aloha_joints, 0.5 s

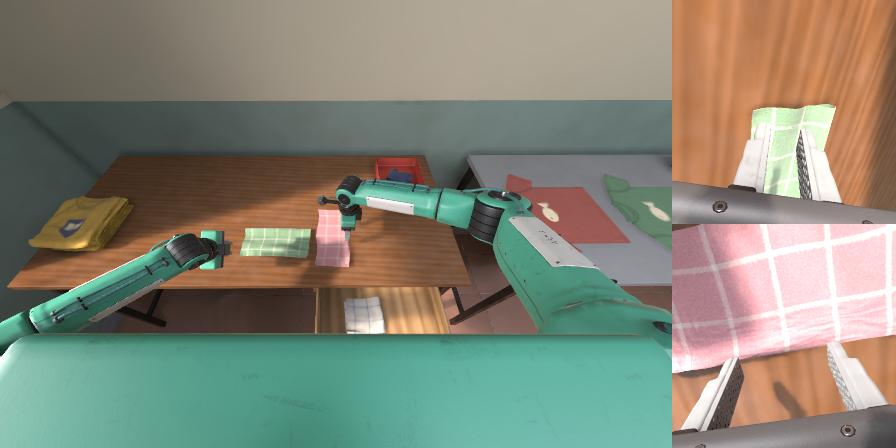R joints 65 17 -93 76 68 -74 -26, 605 -40 833, 0 1 -100, 100 -2 0, 68. L joints 9 63 -40 117 27 -57 -38, 506 367 865, 53 0 -85, 85 0 53, 22. Torso joints 757. Base. Head 0 54. Camera 128 2 1538, 58 0 -81, 0 -100 0
[0.163, 1.092, -0.702, 2.036, 0.469, -0.993, -0.659, 0.20, 1.127, 0.297, -1.621, 1.323, 1.189, -1.292, -0.460, 0.62, 0.757, 0.000, 0.000, 0.000, 0.001, 0.948]

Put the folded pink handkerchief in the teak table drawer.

[0.163, 1.091, -0.702, 2.035, 0.469, -0.991, -0.659, 0.20, 1.110, 0.303, -1.647, 1.302, 1.185, -1.250, -0.470, 0.62, 0.757, 0.000, 0.000, 0.000, 0.000, 0.949]
